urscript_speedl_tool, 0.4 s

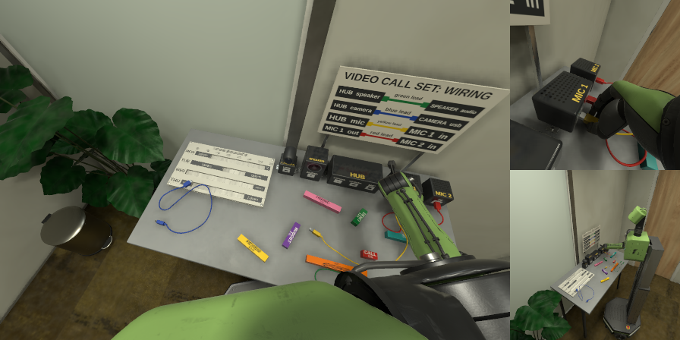R 525 727 333, 9 96 27, 96 -1 -27, 11, tips 16 33 124, 23 60 125, 6 59 125, -10 43 56. Base. Head -9 57. Camera 760, 0 84 54, 100 0 0

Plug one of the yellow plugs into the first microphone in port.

speedl(in_tool([-0.002, 0.005, -0.001, 0.00, 0.00, 0.00]), a=5)
rq_move(255)
set_thumb([-0.003, -0.002, 0.002])
set_index([0.000, -0.003, -0.001])
set_middle([0.000, 0.000, 0.000])
set_ring([0.000, 0.000, 0.000])
set_base([0.000, 0.000, 0.000])
set_head([0.00, 0.00])
